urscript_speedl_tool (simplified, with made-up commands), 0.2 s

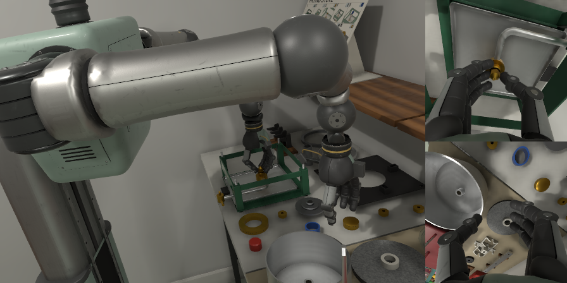R 208 492 661, -1 100 -1, 64 2 77, 49, tips 0 -35 145, 23 32 146, 0 33 146, -23 33 147. L 70 570 1065, 1 100 0, -95 1 -30, 15, tips 0 15 144, 23 -13 146, 0 -17 147, -23 -13 146. Base. Camera 1448, -7 38 92, 99 17 0

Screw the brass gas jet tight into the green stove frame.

right: speedl(in_tool([0.000, 0.000, 0.000, 0.00, 0.00, 0.00]), a=5)
right: rq_move(155)
right: set_thumb([0.000, 0.000, 0.000])
right: set_index([0.000, 0.000, 0.000])
right: set_middle([0.000, 0.000, 0.000])
right: set_ring([0.000, 0.000, 0.000])
left: speedl(in_tool([-0.002, -0.003, 0.001, 0.00, 0.00, 2.12]), a=5)
left: rq_move(255)
left: set_thumb([0.000, -0.021, -0.009])
left: set_index([0.000, 0.007, -0.003])
left: set_middle([0.000, 0.013, -0.006])
left: set_ring([0.000, 0.007, -0.003])
set_base([0.000, 0.000, 0.00])
